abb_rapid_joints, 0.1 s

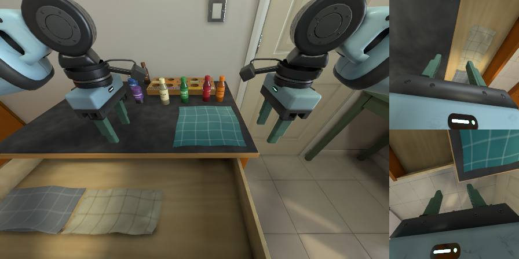R joints 142 41 -84 106 108 -102 -23, 484 -185 966, 0 1 -100, 100 0 0, 59. L joints 142 42 -84 106 107 -103 -24, 486 196 965, 0 1 -100, -100 0 0, 60. Torso joints 280. Base. Head 0 42. Camera 235 0 1187, 74 0 -67, 0 -100 0
T_ROB_R: MoveAbsJ [142.2,41.2,-84.3,105.7,107.6,-102.3,-23.1], vmax, fine, tool0;
T_ROB_R: g_MoveTo 59.3;
T_ROB_L: MoveAbsJ [141.6,42.4,-84.0,105.5,107.0,-103.4,-24.1], vmax, fine, tool0;
T_ROB_L: g_MoveTo 60.4;
Set_torso [280.1];
Set_base [0.0,0.0,0.0];
Set_head [0.1,42.0];

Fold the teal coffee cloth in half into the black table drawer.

Set_base [0.0,-16.7,-0.1];
